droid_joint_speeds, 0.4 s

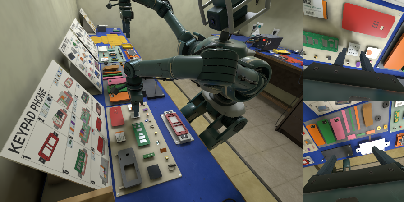R joints 152 49 -131 83 -55 105 -156, 433 -348 280, 0 0 -100, 0 -100 0, 110. L joints 116 21 -120 92 -64 70 -120, 475 83 39, -1 -1 -100, 0 -100 1, 42. Torso joints 246. Base. Camera 580 596 480, -27 -76 -59, -95 30 5

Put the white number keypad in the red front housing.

[0.00, 0.00, 0.00, 0.00, 0.00, 0.00, 0.00, 0.00, -0.07, -0.01, -0.03, 0.01, -0.06, -0.08, 0.06, 0.62, 0.000, 0.000, 0.000, 0.000]
